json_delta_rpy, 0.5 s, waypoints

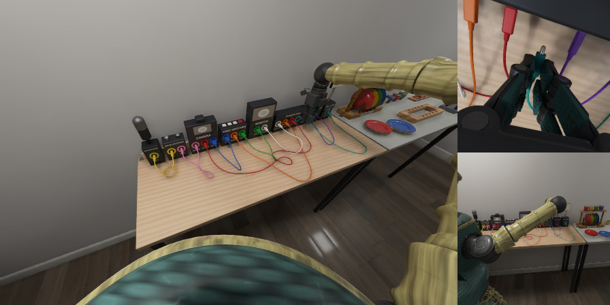R 883 -374 941, -5 -3 -100, 44 -90 1, 10. Base. Head 5 46. Camera 131 5 1414, 70 6 -72, 8 -100 0

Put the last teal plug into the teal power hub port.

{"arm": {"position": {"x": 14.0, "y": 9.2, "z": -27.7}, "rotation": {"roll": 0.5, "pitch": 0.1, "yaw": 0.0}, "grip": 0.00}}
